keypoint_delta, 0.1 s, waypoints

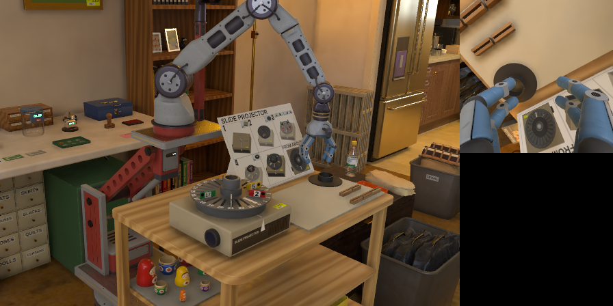R 344 586 1779, -2 100 -1, -96 -2 -27, 66, tips 18 -41 146, 18 41 147, -18 41 147, -18 -40 147. Base. Camera 1542, 1 31 95, 100 -3 0

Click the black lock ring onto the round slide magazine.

R541531533499500502496499511t500500501i500500500m500500500r500500500 B500500500
